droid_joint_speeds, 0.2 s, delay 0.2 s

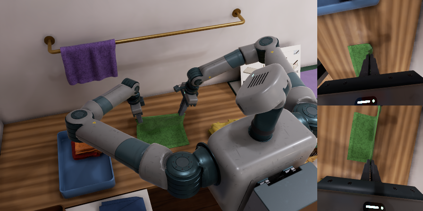R joints 90 26 -113 102 -98 56 -1, 598 -55 931, 9 20 -98, 98 -19 5, 3. L joints 82 36 -99 93 86 -69 -44, 643 163 931, 3 -15 -99, 98 -19 5, 3. Torso joints 811. Base. Camera -296 489 2099, 62 -29 -73, -42 -91 0

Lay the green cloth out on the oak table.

[-0.05, -0.04, -0.14, 0.36, -0.67, 0.10, 0.66, 0.99, -0.11, 0.18, -0.06, 0.41, -0.50, 0.20, 0.31, 0.98, -0.017, 0.000, 0.000, 0.00]
